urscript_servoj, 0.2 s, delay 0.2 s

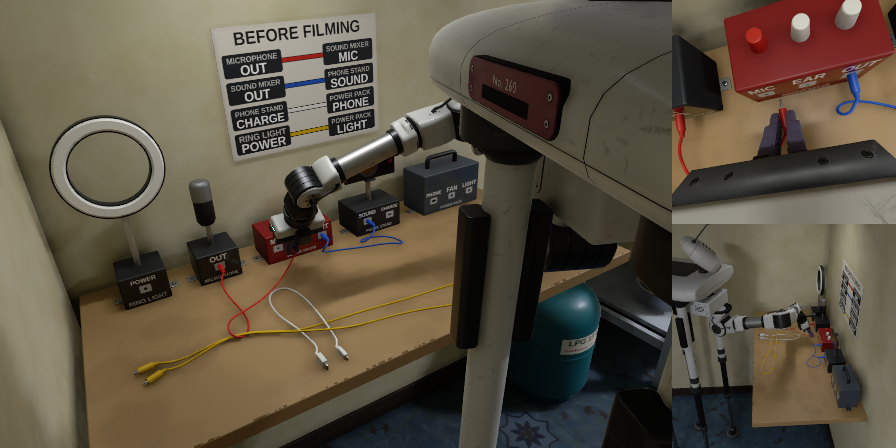R joints 4 105 -104 108 -113 69 -90, 665 401 55, 48 20 -85, 38 -92 0, 9. Torso joints 634. Base. Camera -315 352 583, 90 -5 -44, -9 -99 -7
servoj([0.0616, 1.8393, -1.8216, 1.8933, -1.9651, 1.1985, -1.5649])
rq_move(234)
set_torso([0.634])
set_base([0.000, 0.000, 0.0000])

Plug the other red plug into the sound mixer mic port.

servoj([0.0009, 1.8221, -1.8393, 1.8336, -1.9819, 1.2022, -1.5600])
rq_move(255)
set_base([0.000, 0.000, -0.0001])
